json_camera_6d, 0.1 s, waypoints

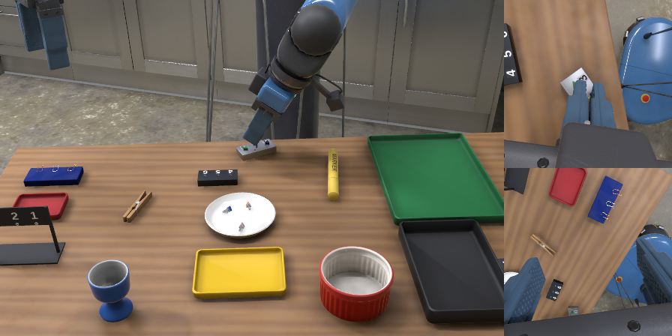R -301 -172 855, 2 87 49, -57 -39 72, 94. L 4 -60 1016, -41 66 63, 34 -52 78, 6. Camera 547, -3 -84 -55
{"right": {"position": [-0.301, -0.172, 0.855], "rotation": [-0.819, 0.296, -0.491, -0.573, -0.393, 0.719], "gripper": 0.094}, "left": {"position": [0.004, -0.060, 1.016], "rotation": [-0.844, -0.537, 0.010, 0.344, -0.525, 0.779], "gripper": 0.006}}

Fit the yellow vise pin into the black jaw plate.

{"right": {"position": [-0.301, -0.173, 0.855], "rotation": [-0.819, 0.296, -0.491, -0.573, -0.392, 0.720], "gripper": 0.094}, "left": {"position": [0.000, -0.068, 1.003], "rotation": [-0.843, -0.538, 0.011, 0.345, -0.525, 0.778], "gripper": 0.000}}
